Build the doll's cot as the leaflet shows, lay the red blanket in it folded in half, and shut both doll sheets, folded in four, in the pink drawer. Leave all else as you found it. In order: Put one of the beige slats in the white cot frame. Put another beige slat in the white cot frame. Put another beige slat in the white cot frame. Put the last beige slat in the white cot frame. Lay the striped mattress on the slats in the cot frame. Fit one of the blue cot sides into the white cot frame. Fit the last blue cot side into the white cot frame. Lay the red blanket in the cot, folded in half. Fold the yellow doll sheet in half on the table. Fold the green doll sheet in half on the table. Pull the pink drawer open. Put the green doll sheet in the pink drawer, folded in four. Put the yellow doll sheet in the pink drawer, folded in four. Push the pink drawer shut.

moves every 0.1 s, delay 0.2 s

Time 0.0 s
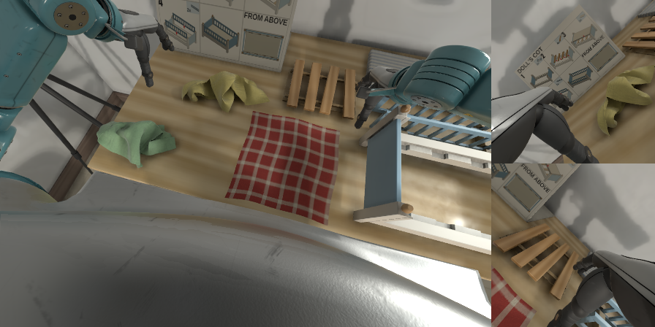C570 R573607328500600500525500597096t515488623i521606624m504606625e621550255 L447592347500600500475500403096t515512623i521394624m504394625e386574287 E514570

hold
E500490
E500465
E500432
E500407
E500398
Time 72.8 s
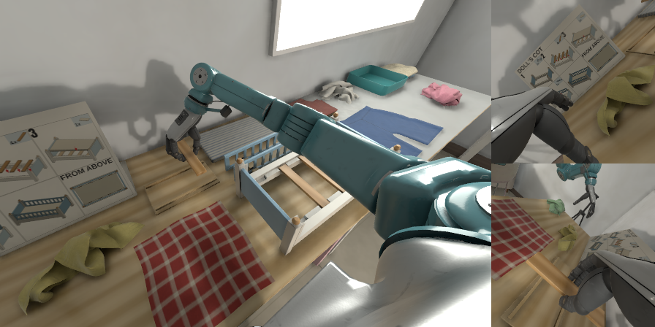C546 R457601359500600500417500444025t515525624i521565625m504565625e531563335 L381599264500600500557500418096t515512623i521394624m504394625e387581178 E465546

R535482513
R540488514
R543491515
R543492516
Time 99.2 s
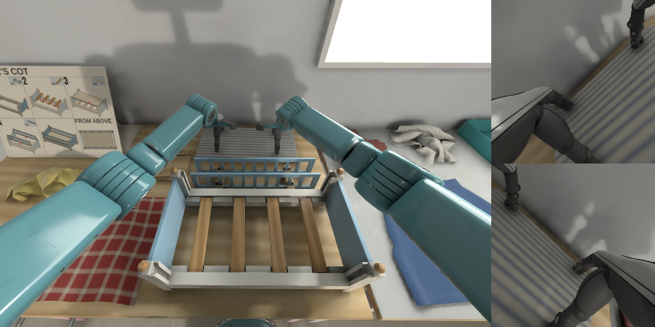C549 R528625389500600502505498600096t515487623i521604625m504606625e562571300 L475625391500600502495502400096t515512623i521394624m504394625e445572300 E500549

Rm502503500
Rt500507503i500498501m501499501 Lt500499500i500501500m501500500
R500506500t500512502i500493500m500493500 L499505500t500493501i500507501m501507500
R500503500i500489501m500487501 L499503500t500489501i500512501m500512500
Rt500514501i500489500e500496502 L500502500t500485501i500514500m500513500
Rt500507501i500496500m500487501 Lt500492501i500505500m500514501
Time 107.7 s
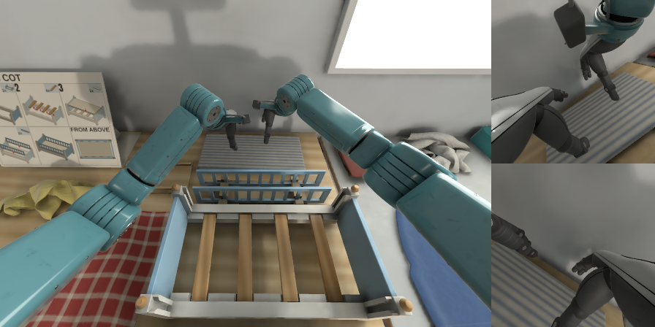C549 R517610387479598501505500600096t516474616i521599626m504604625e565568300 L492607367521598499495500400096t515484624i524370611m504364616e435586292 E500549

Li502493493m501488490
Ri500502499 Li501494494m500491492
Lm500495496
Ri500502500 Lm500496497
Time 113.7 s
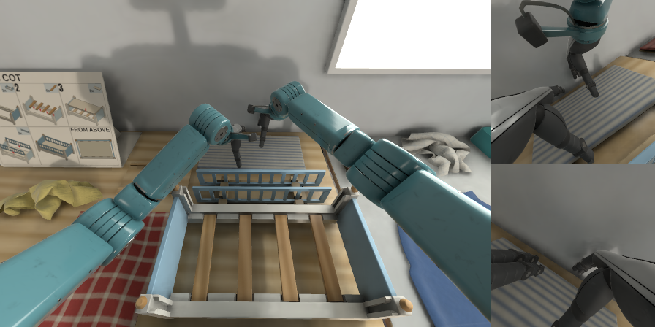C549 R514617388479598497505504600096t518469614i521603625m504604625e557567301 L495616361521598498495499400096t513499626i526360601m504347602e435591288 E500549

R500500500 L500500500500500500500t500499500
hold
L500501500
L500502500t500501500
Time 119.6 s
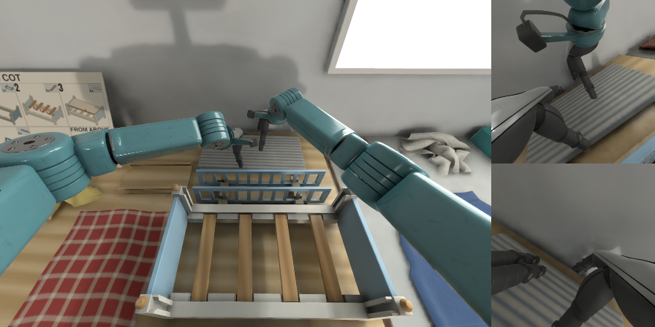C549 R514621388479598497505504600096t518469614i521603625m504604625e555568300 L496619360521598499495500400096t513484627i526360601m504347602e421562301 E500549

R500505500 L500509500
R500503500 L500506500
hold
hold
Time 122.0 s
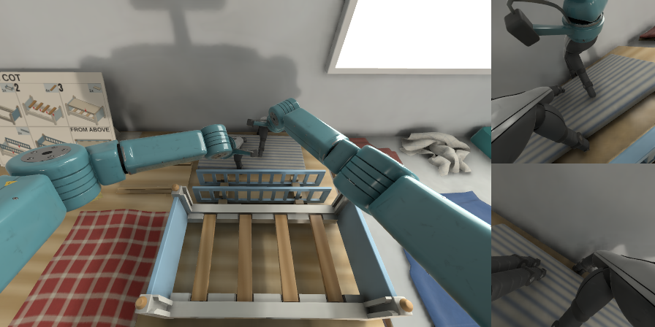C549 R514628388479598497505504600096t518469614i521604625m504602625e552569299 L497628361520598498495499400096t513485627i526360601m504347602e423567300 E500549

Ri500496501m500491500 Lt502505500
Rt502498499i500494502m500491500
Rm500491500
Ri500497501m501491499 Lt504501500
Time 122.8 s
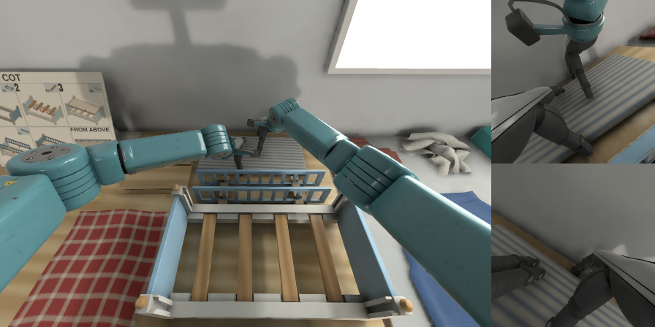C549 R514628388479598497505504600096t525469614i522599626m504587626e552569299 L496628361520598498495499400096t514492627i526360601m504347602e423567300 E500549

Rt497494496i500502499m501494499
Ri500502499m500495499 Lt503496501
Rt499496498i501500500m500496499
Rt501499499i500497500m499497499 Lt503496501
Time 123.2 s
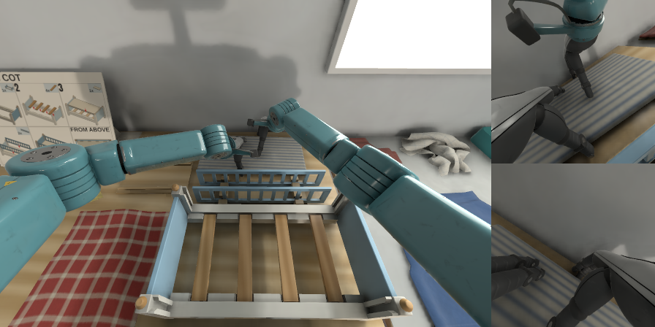C549 R514628389479598497505504600096t523471616i521599626m505585625e552569299 L496628361520598498495499400096t516494626i526360601m504347602e423567300 E500549

Rt501499499m499498499 Lt505496501
Ri500498500m499499499
Ri500496501m500498500 Lt506496501
Ri500495500m502497500 Lt506497500
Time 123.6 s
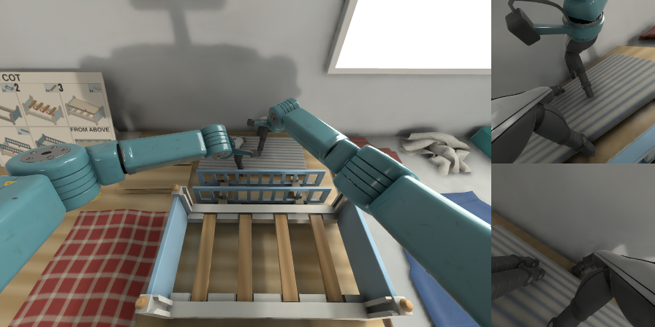C549 R514628389479598497505504600096t523468614i522598626m503586625e552569299 L496628361520598498495499400096t519494627i526360601m504347602e423567300 E500549

Ri500496500m503496501
Ri500498500m503495501 Lt502497500
Ri500496500 Lt499496501
Rm501493500 Lt498495501
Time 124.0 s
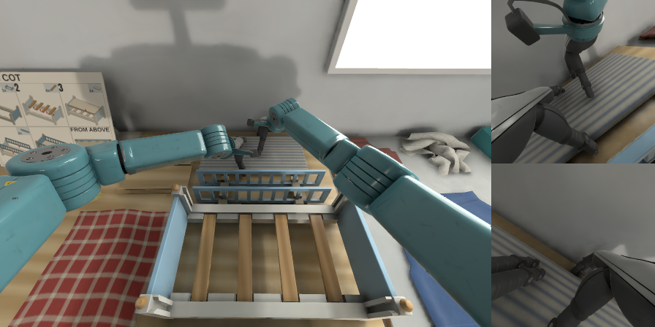C549 R514628389479598497505504600096t523468613i522593626m505587626e552569299 L496628361520598498495499400096t524495627i526360601m504347602e423567300 E500549

Rm499492499
Ri500497500m498493499 Lt500496500
Rt501500501m497495499 Lt500496501
Rt501500500m497496498 Lt500495501
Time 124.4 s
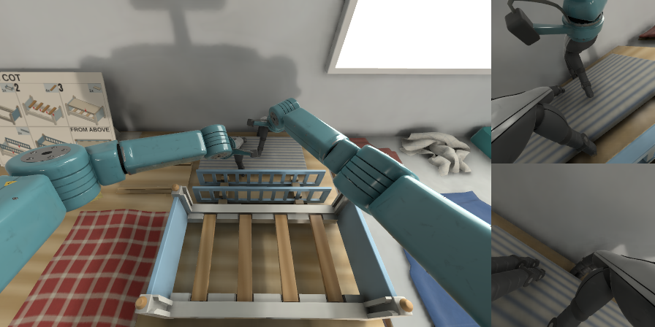C549 R514628389479598497505504600096t523468613i522589626m505586626e552569299 L496628361520598498495499400096t520495627i526360601m504347602e423567300 E500549

Ri500498500m498498499 Lt502495501
Rt499496497m500498498 Lt502496500
Ri500499499m503499499 Lt500496500
Rt501499499 Lt498496500
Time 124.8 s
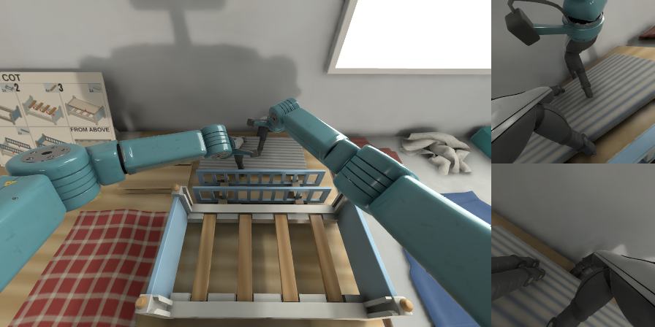C549 R514628389479598497505504600096t524469614i521586626m501586625e552569299 L496628361520598498495499400096t520494627i526360601m504347602e423567300 E500549

Rt503499500i499500499m503497500
Ri499498499m503496501 L500500501t503496501
Rt501499500i498497500m503496502 L500500502
Rt497498499i499495501m502496502 L500500503
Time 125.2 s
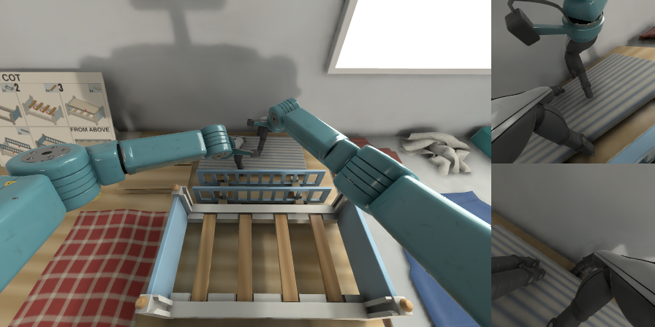C549 R514628389479598497505504600096t526469614i521587625m504586624e552569299 L496628361520598498495499400096t517494627i526360601m504347602e423567300 E500549

Ri499496501m500496501 L500499503t507497500
Ri500496501m498495499 L500499503
Ri501496501m497497499 L500500503t505495501
Ri502496501m497498499 L500499504t502494501
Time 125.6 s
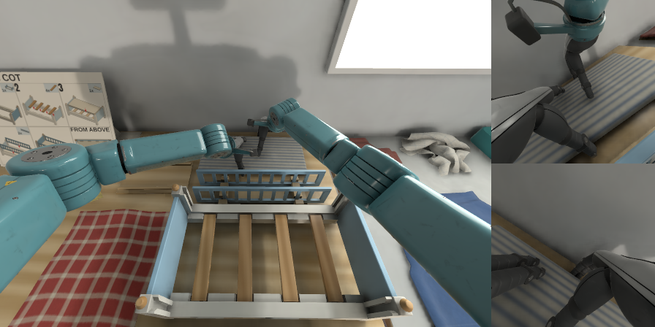C549 R514628389479598497505504600096t524470615i520586626m506586627e552569299 L496628362520598498495499400096t521496627i526360601m504347602e423567300 E500549

Ri503496500m497499499 Lt500493501
Ri503499500m499500499 Lt498493501
Ri503502499m501500499 Lt495492501
Ri501502499m503499499 Lt495492501
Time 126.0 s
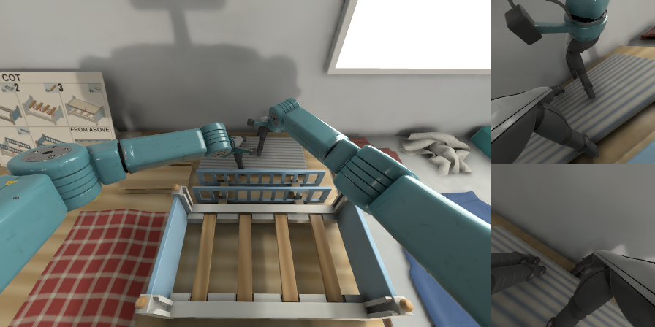C549 R514628389479598497506504600096t524470615i522586626m502587626e552569299 L496628362520598498495499400096t521498626i526360601m504347602e424566300 E500549

Ri499502499m503496499 Lt497493501
Ri497498499m503493499 L500500501t502494501
Ri496494500m502492499 Lt506495501
Ri496492500 Lt507495501
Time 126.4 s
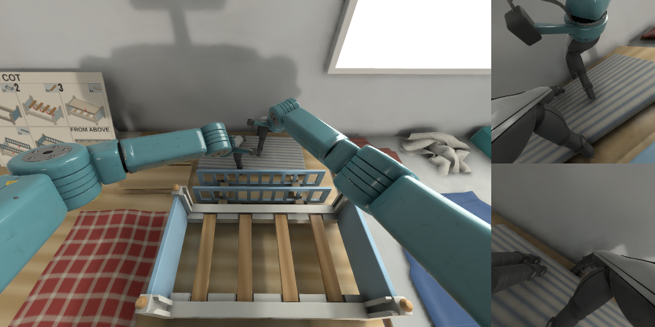C549 R514628389479598497505504600096t524470615i523590625m505589625e552569300 L496628362520598498495499400096t515495626i526360601m504347602e424566300 E500549

Rm500492500 L500500502t507495501
Ri499494501m499493500 L500500503t507495501
Ri502494501m498494501 Lt506494501
Ri503494501m498494500 L501499503
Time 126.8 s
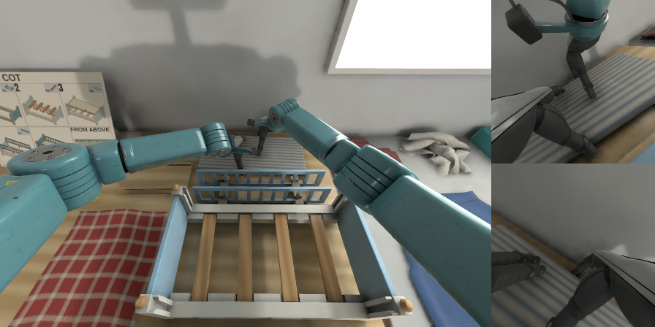C549 R514628389479598497506504600096t524470615i519586625m505586625e552569300 L496628363520598498495499400096t520498626i526360601m504347602e424566300 E500549

L501499503t501492501
Ri503495500m500495499 L501499503t498491501
Ri503497500m501495499 Lt495490501
Ri503498500m503496499 Lt495489502
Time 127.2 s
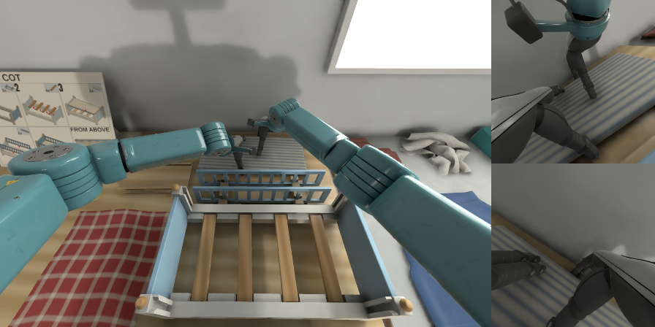C549 R514628389479598497506504600096t524470615i521585626m503585626e552569300 L496628363520598498495499400096t521500626i526360601m504347602e424566300 E500549

Ri502500500m503497499 Lt499490502
Ri500500499m503498499 L500500502t506491502
Ri498500499m501497499 Lt509492501
Ri496499499m499496499 Lt509492501
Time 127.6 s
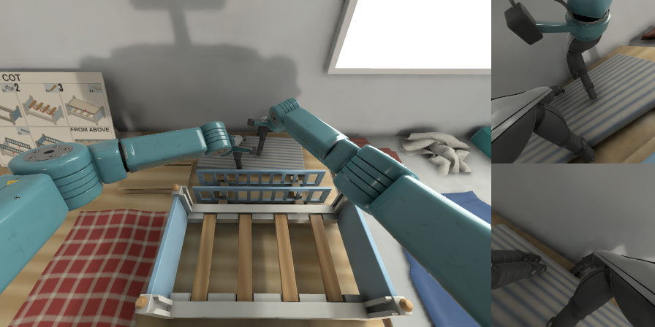C549 R514628389479598497506504600096t524470615i523587626m506586625e552569300 L496628363520598498495499400096t514499626i526360601m504347602e424566300 E500549

Ri496496500m497494499 Lt508492501
R498499499i497493500m497492499 L501498501
R498497499m497492500 L501496501
R498495499i502494501m499493500 L501493501e499494502
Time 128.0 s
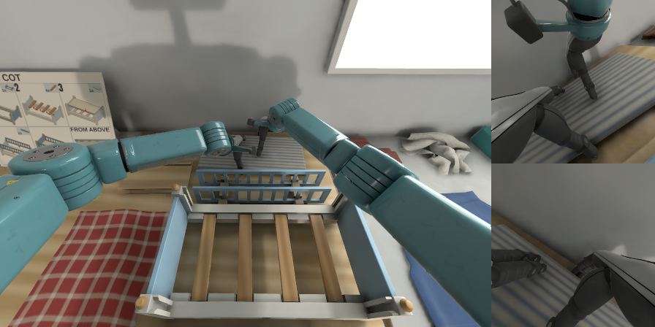C549 R514628389479598497506504600096t524470615i519588625m504588625e552569299 L496628363520598498495499400096t521499626i526360601m504347602e424566300 E500549

R499494499i503495501m502494500 L501493502t504492502e499493502
R498494499i503495501m503494500 L501493502
R498494499i503494501m503494500 L500493502
R498494498i503494500m503494500 L500493501t502491501
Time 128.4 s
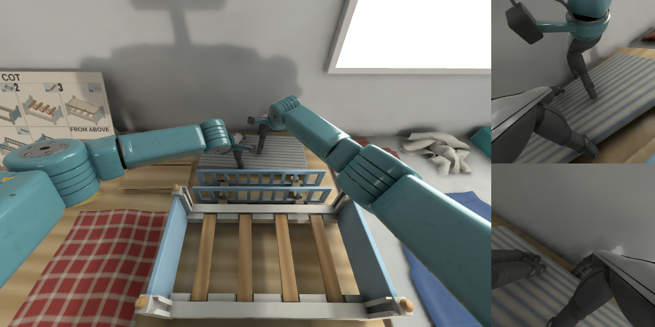C549 R514626389480598497506504600096t524470615i520586625m502586625e553569300 L496626363520598498495499400096t521499626i526360601m504347602e424565301 E500549

R498494498 L500493501t498490501
R498495499i501497500m502494499 L501494502t493489501
Ri499498500m500495499 Lt493488502
Ri498500499m498497499 Lt499490502
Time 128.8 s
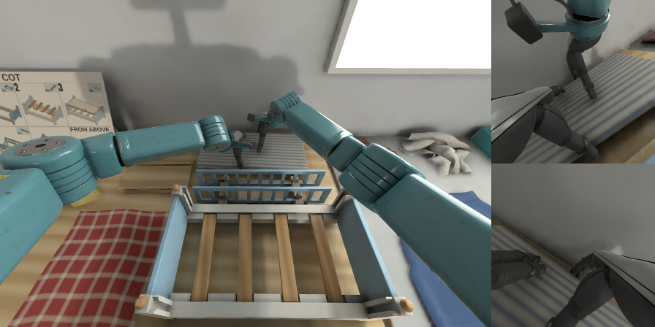C549 R514623389479598497506504600096t524470615i523585626m506585626e554569300 L496624363520598498495499400096t518500625i526360601m504347602e423563301 E500549

Ri497501499m497498499 Lt507491502
Ri497501499m497499499
Ri497498500m498498499 Lt509493501
Ri499495500m499496499 Lt508493501
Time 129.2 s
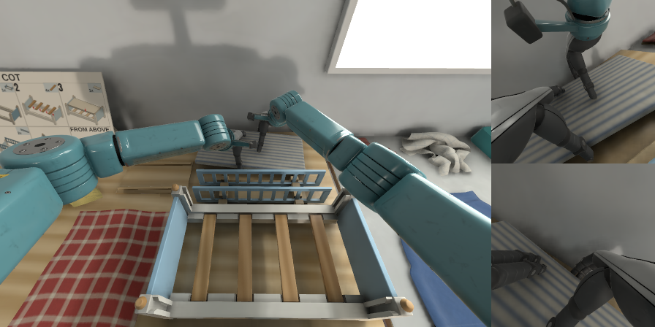C549 R514623389479598497506504600096t524470615i520588625m503587625e554568300 L496623363520598498495499400096t514497626i526360601m504347602e423563301 E500549

Ri502493501m502494500
Ri503493501m503493500 Lt505493501
Ri503493501m503493500 Lt505493501
Ri503492500m503493500
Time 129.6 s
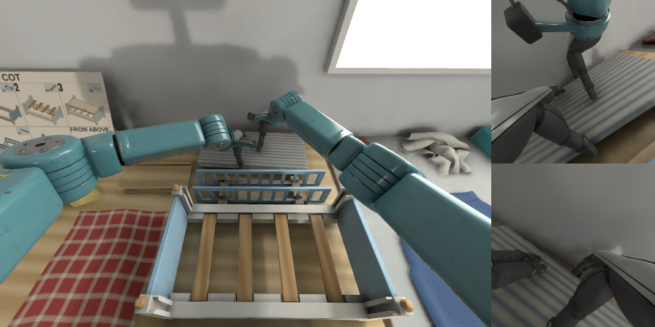C549 R514623389479598497506504600096t524470615i519587625m502587625e554568300 L496623363520598498495499400096t520498626i526360601m504347602e423563301 E500549

Ri503492500m503493500
Ri502493500
Ri500494500m500494499
Ri498495500m498495499
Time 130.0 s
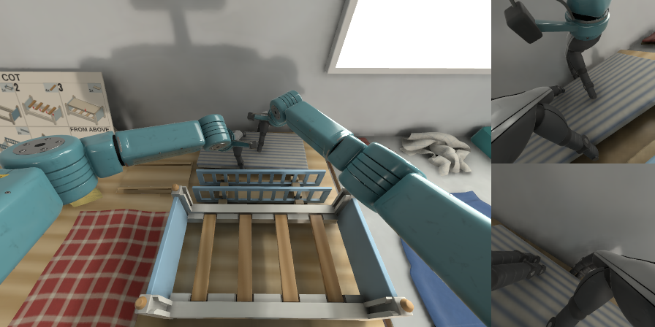C549 R514623389479598497506504600096t524470615i523585626m506585626e554568300 L496623363520598498495499400096t521500625i526360601m504347602e423563301 E500549

Ri497496500m497496499
Ri497497499m497497499 Lt504491502
Ri497497499m497497499
Ri498498499m499497499 Lt504491502
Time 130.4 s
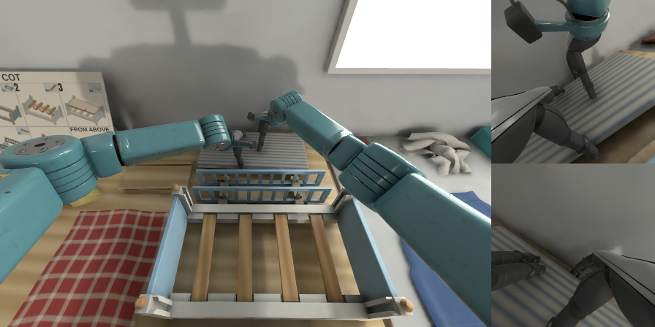C549 R514623389479598497506504600096t524470615i521585626m504585625e554568300 L496623363520598498495499400096t521500625i526360601m504347602e423563301 E500549

Ri500497500m501497499
Ri503496501m503497500 Lt502491501
Rm503496500 Lt499491501
Ri503496501m503494500 Lt496491501
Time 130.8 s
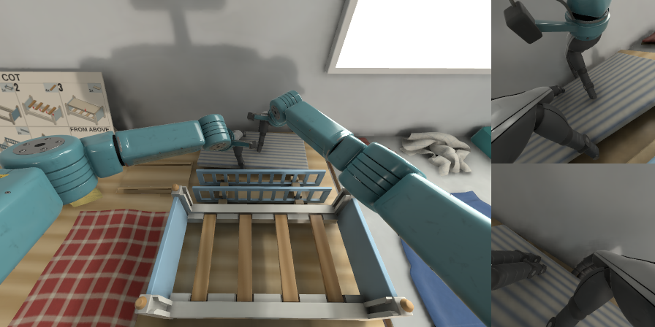C549 R514623389479598497506504600096t524470615i519587625m502587625e554568300 L496623363520598498495499400096t522499626i526360601m504347602e423563301 E500549

Ri503494501m503494500 Lt496491502
Ri502493501 Lt501492502
Ri501493500m501494500 Lt506492502
Ri499495500m499494500 Lt510492501
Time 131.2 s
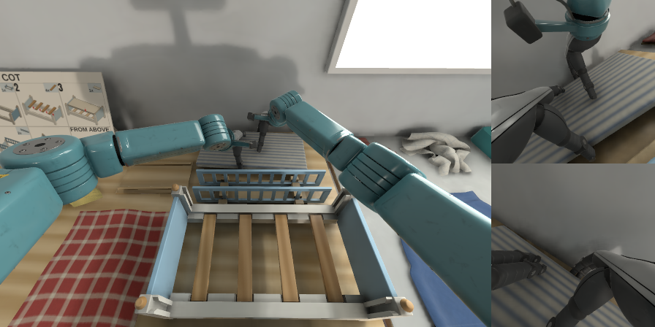C549 R514623389479598497506504600096t524470615i523586626m506586625e554568300 L496623363520598498495499400096t515498626i526360601m504347602e423563301 E500549

Ri498498500m497495500 Lt510492501
R498500498i497499499m497495499 Lt506491501
Ri497501499m497495499 Lt502491502
Ri497502499m499496499 Lt499490502
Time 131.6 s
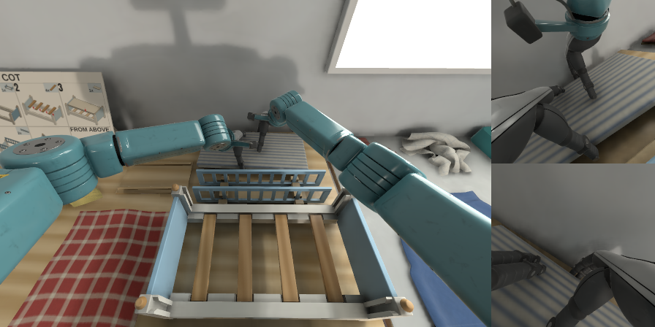C549 R514623389479598497506504600096t524470615i522586626m505585626e554568300 L496623363520598498495499400096t521500626i526360601m504347602e423563301 E500549

Ri500500499m501496499 Lt499491501
Ri502498500m503496499 Lt497491501
Ri503495500m503494499 Lt496492501
Ri503493501m503493499 Lt499492501
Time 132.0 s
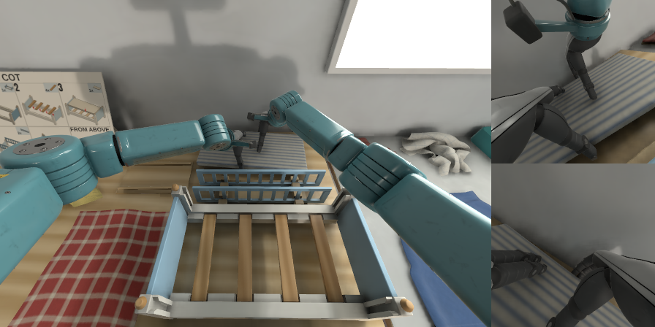C549 R514623389479598497506504600096t524470615i519588625m502587625e555568300 L496623363520598498495499400096t518498626i526360601m504347602e423563301 E500549

Ri503494501m503492499 Lt504493501
Ri503494501 Lt509493501
Ri501494501 Lt507492502
Ri499494500m499494500 Lt506492502
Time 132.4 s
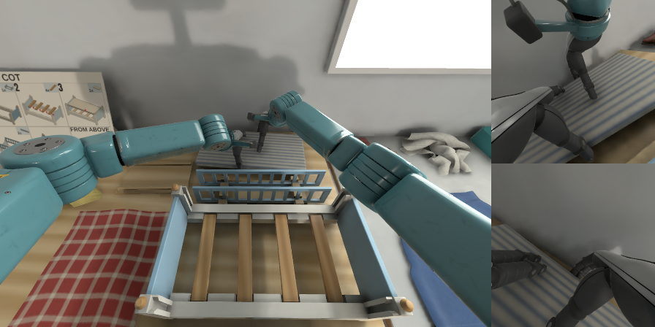C549 R514623389479598497506504600096t524470615i523586625m505586625e555568300 L496623363520598498495499400096t514498626i526360601m504347602e423563301 E500549

Ri497493500m498494500 Lt506491502
Ri496495499m497495500 Lt508491501
Ri497497499m497496500 Lt508491501
Ri498498499m498497500 Lt506491501
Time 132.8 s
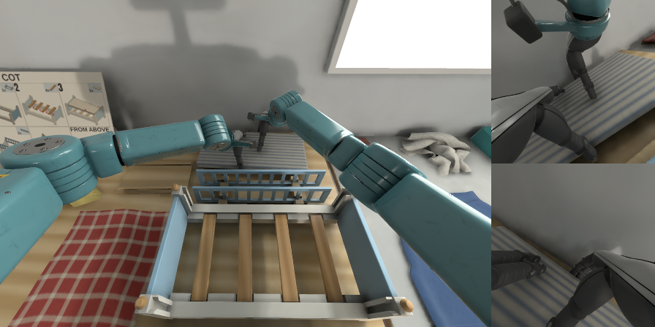C549 R514623389479598497506504600096t524470615i521585626m504585625e555568300 L496623363520598498495499400096t518500626i526360601m504347602e423563301 E500549

Ri500498500m500497500
Ri503498500m503497499
Rm503498499 Lt504491502
Ri503496501m503498499
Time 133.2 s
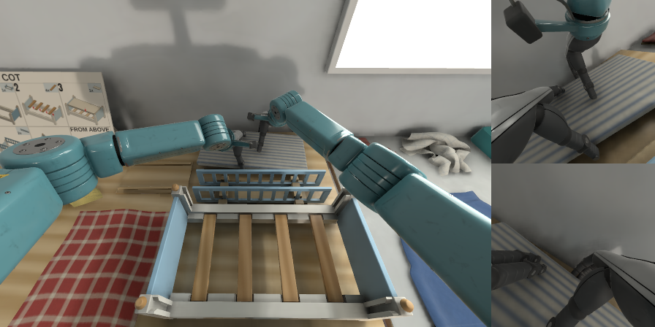C549 R514623389479598497506504600096t524470615i519586625m501586626e555568300 L496623363520598498495499400096t522500625i526360601m504347602e423563301 E500549

Ri503494501m503496499
Ri502494501m503494499 Lt502491501
Ri501492500m502492499 Lt498491501
Ri498492500m500492499 Lt495490501
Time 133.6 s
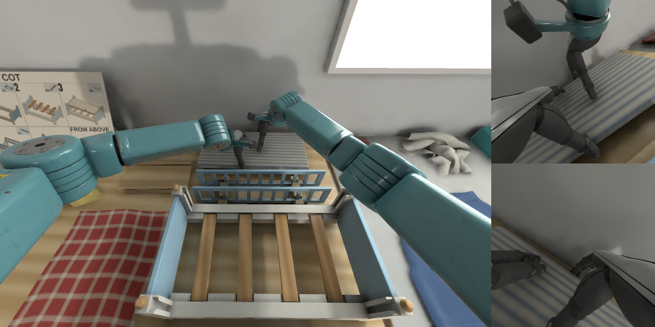C549 R514623389479598497506504600096t524470615i523587626m505588625e555568300 L496623363520598498495499400096t523499626i526360601m504347602e423563301 E500549

Ri497493500m498493500 Lt496490502
Ri496494500m497494500 L500498502t501490502
R498496499i497496499m497495500 L500494502t505491502
R498491499i498497499m498496500 L501489502t507492502
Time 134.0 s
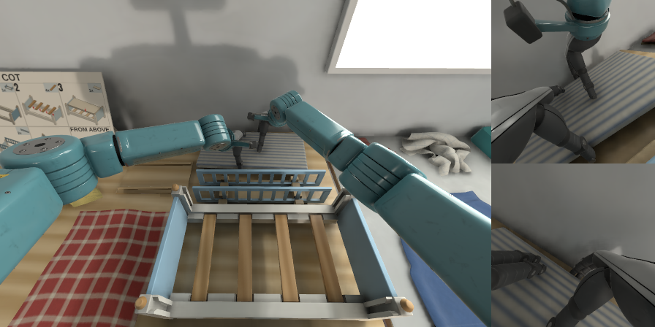C549 R514623389479598497506504600096t524470615i522585626m505585625e555568300 L496623363520598498495499400096t515499625i526360601m504347602e423563301 E500549

R498484499i500499499m499498500 L501483502t507492502
R498479498i503499500m502499500 L501478501t508492501
R498476498m503499500 L501476501t508492501
R499476498i503497501m503498499 L500475501t505492501
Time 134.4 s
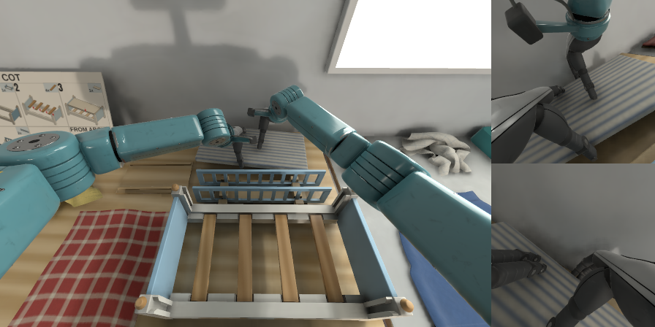C549 R514618389479598497506504600096t524470615i519586625m501586626e556567300 L496618363520598498495499400096t518499626i526360601m504347602e423561301 E500549

R499477498i503495501m503496499 L501475500t502491502e497485502
R498477497m503495499 L501476499t500491502e497485502
R499477494i501493501m502493499 L501476497t499491501e497486501
R499476491i499492500m500492499 L501475495t498491501
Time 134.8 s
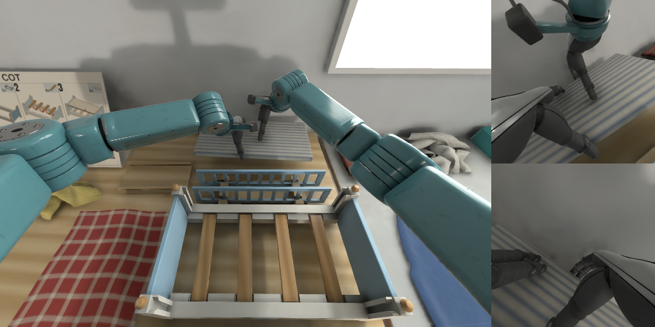C549 R514608388479598498506504600096t524470615i523587626m505587625e558565301 L496609363520598498495499400096t521499626i526360601m504347602e421557302 E500549

R499475488i497493500m498492499 L501475491t495491501
R499476485i496495499m497493499 L501475488
R500476483m497494500e518497500 L502475486t503491502
R500476481i498498499m498496500 L502475484t508492502
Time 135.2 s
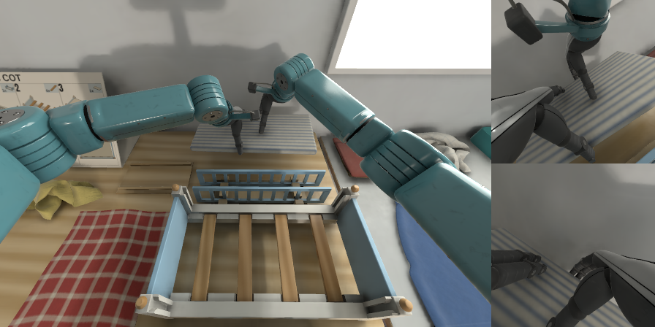C549 R514599385479598498506504600096t524470615i521585626m505584625e563563302 L496599360520598498495499400096t514499626i526360601m504347602e419552303 E500549

R500478479m500498501 L503477482t509492502
R500480478i502499500m502499501 L503479481t510493501
R501483477i503498500m503500500 L503483480t509492501e496488499
R501486476i503497501m503499499 L503486478t506492501
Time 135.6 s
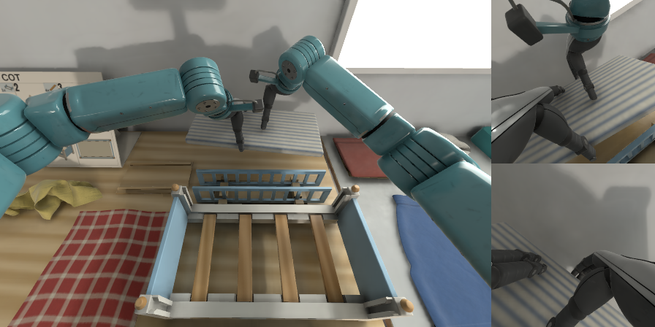C549 R515589378480598498506503600096t524470615i519586625m502585626e570562301 L497589352521598499495500400096t517498626i526360601m504347602e417547302 E500549

R501491473i503495501m503499499 L502490476t501492501
R501495472i503495501m503497499 L502493475t499492501
R501497471i501493501m502495499 L503496474t497492501
R501498470i499492500m500494499 L504498472
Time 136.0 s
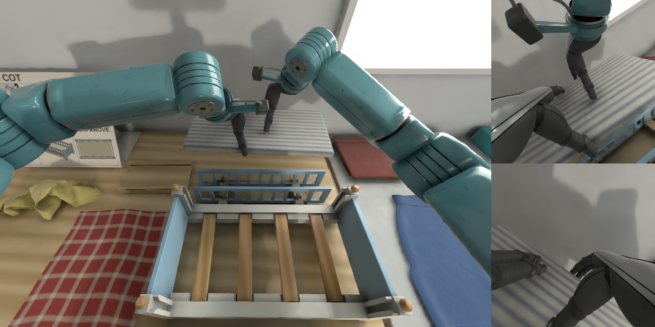C549 R516584369479598498506503600096t524470615i522588626m505588626e575563300 L498585344520598499495500400096t521498626i526360601m504347602e415544302 E500549

R502500469i497493500m498492499 L504499472t502492502
R502500468i496495499m497492499 L503499472t505492502e499497500
R502500468m497493500 L503500472t507492501e501496501
R501500470i497497499m498495500e512504495 L503500473t508492501
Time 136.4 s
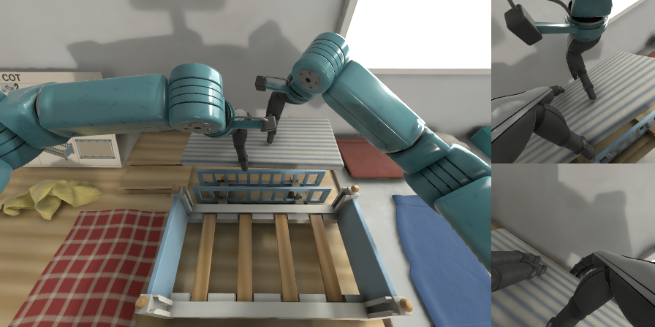C549 R517583357479598498506503600096t524470615i522586626m505585625e581567297 L499584332520598499495500400096t516498626i526360601m504347602e414544302 E500549

R500501475i500498499m499496500 L503500479499500500500t506492501
R500500482i502498500m502497500 L502499486
R499500490i503498500m503498500 L501499493
Ri503498501m503498500
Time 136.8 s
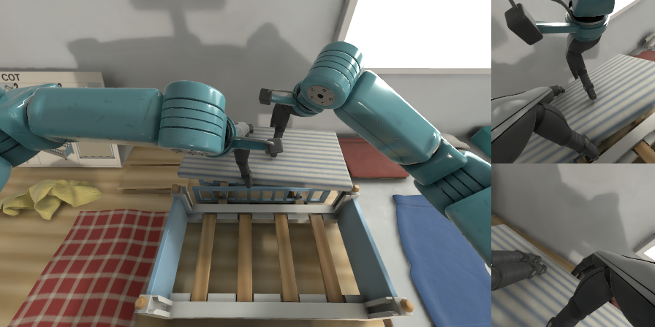C549 R518583345479598498506503600096t524470615i519586625m501585625e586568295 L500583320521598498494499400096t521499626i526360601m504347602e415543302 E500549

Ri503497501m503498499 L501500501t502491501
Ri503496501m503497499
R499500498i502495501m502495499 Lt501492501
Ri500494500m500494499 Lt503492502
